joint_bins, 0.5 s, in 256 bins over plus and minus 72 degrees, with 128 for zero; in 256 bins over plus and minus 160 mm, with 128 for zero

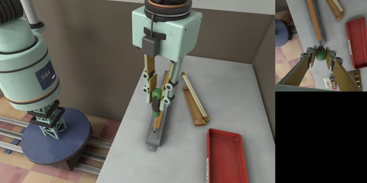R joints 19 34 97 0 49 94, 768 -260 220, 0 0 -100, 92 -39 0, 32. Torso joints 147. Camera 815 -641 600, -20 70 -68, 96 27 -1

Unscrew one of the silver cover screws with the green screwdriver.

128 128 128 128 128 54 0 128
